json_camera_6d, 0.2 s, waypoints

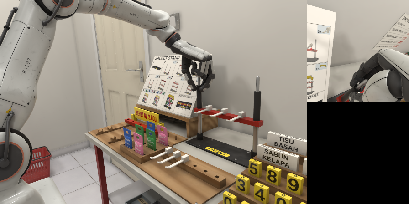R 179 -63 880, 12 95 28, 97 -5 -25, 10, tips 21 49 176, 34 82 179, 9 80 178, -15 61 79, -31 59 72. Base. Camera 376, -7 -97 -22
{"arm": {"position": [0.179, -0.063, 0.880], "rotation": [0.221, -0.302, 0.927, 0.967, -0.051, -0.248], "gripper": 0.010, "thumb": [0.021, 0.049, 0.176], "index": [0.034, 0.082, 0.179], "middle": [0.009, 0.080, 0.178], "ring": [-0.015, 0.061, 0.079], "little": [-0.031, 0.059, 0.072]}, "base": [0.000, 0.000, 0.000]}

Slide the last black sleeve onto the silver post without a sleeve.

{"arm": {"position": [0.180, -0.063, 0.879], "rotation": [0.222, -0.301, 0.927, 0.968, -0.047, -0.247], "gripper": 0.021, "thumb": [0.021, 0.043, 0.176], "index": [0.034, 0.089, 0.178], "middle": [0.009, 0.089, 0.178], "ring": [-0.015, 0.060, 0.082], "little": [-0.030, 0.058, 0.074]}, "base": [0.000, 0.000, 0.000]}
